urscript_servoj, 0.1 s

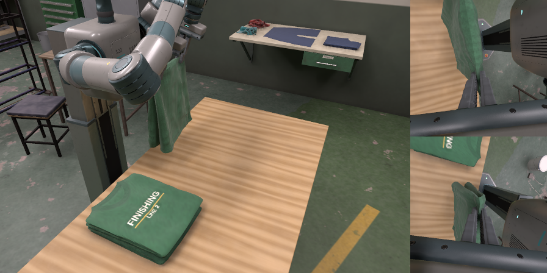R joints 102 30 -67 127 -45 101 17, 327 -111 430, -31 0 -95, -95 1 31, 8. L joints 146 23 -119 125 -27 70 160, 327 78 430, -31 0 -95, -95 0 31, 8. Torso joints 760. Base. Camera 846 -1008 872, -28 77 -57, 94 35 1
servoj([1.7869, 0.5305, -1.1660, 2.2173, -0.7905, 1.7677, 0.3018]) # right
rq_move(239) # right
servoj([2.5401, 0.3969, -2.0772, 2.1767, -0.4780, 1.2151, 2.7994]) # left
rq_move(240) # left
set_torso([0.760])
set_base([0.000, 0.000, 0.0000])

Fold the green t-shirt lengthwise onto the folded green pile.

rq_move(245) # right
servoj([2.5411, 0.3974, -2.0777, 2.1772, -0.4773, 1.2154, 2.8010]) # left
rq_move(246) # left
set_base([-0.013, -0.061, -0.0162])
